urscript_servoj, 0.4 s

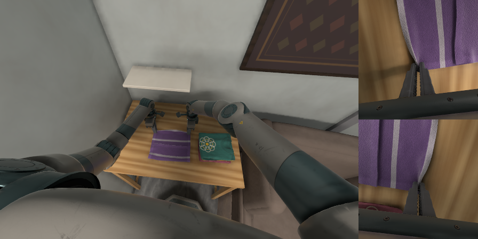R joints 67 -15 -139 31 -57 51 -58, 623 77 18, -8 4 -100, 98 18 -7, 4. L joints 23 20 -19 73 30 -92 111, 577 313 17, -6 -7 -100, -98 -18 7, 8. Torso joints 935. Base. Head 14 54. Camera 127 21 870, 56 14 -81, 25 -97 0
servoj([1.1656, -0.2656, -2.4335, 0.5437, -0.9964, 0.8866, -1.0047]) # right
rq_move(246) # right
servoj([0.3996, 0.3550, -0.3324, 1.2683, 0.5199, -1.6112, 1.9449]) # left
rq_move(239) # left
set_torso([0.935])
set_base([0.000, 0.000, 0.0000])
set_head([0.2489, 0.9479])

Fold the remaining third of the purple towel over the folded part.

servoj([1.2648, -0.1637, -2.3082, 0.8176, -1.1810, 0.8684, -0.8294]) # right
rq_move(255) # right
servoj([0.3812, 0.3779, -0.3094, 1.3871, 0.5481, -1.6959, 1.9767]) # left
rq_move(250) # left
set_base([0.000, 0.000, 0.0003])
set_head([0.2507, 0.9485])
